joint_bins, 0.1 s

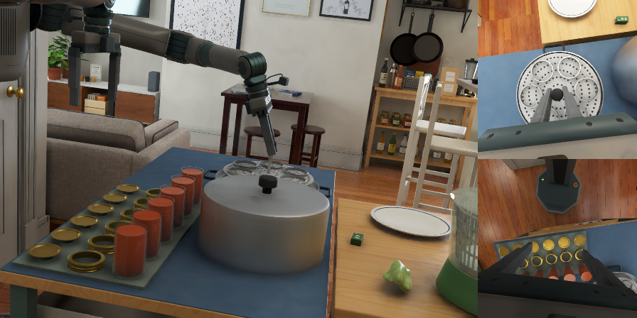R joints 99 10 -90 116 -81 88 -74, 438 55 290, 0 0 -100, 0 100 0, 128. L joints 74 50 -76 75 66 -74 44, 768 473 152, 33 11 -94, 31 -95 0, 27. Torso joints 855. Base. Camera 1394 -1022 535, -43 87 -25, 88 46 10

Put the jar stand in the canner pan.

128 128 128 128 128 128 128 255 126 127 125 126 128 133 129 0 128 128 128 128
